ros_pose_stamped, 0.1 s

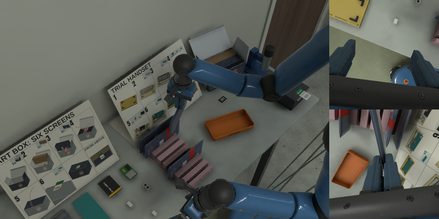R 554 -102 249, 4 -3 -100, 100 -5 4, 8. L 419 292 229, 47 0 -88, -26 -96 -14, 94. Base. Camera 311 774 1390, 20 -58 -79, -94 -33 0
right_pose: {position: {x: 0.5536, y: -0.1024, z: 0.2488}, orientation: {x: 0.724, y: 0.689, z: 0.005, w: 0.023}}
right_gripper: {position: 0.0085}
left_pose: {position: {x: 0.4192, y: 0.2925, z: 0.2294}, orientation: {x: -0.959, y: 0.144, z: -0.242, w: 0.036}}
left_gripper: {position: 0.0940}
base: {forward: 0.0000, left: 0.0000, turn_left: 0.000}

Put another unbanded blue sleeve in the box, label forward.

right_pose: {position: {x: 0.5382, y: -0.1537, z: 0.2586}, orientation: {x: 0.600, y: 0.799, z: 0.001, w: 0.046}}
right_gripper: {position: 0.0063}
left_pose: {position: {x: 0.4188, y: 0.2922, z: 0.2298}, orientation: {x: -0.959, y: 0.144, z: -0.242, w: 0.037}}
base: {forward: -0.0001, left: -0.0002, turn_left: 0.000}
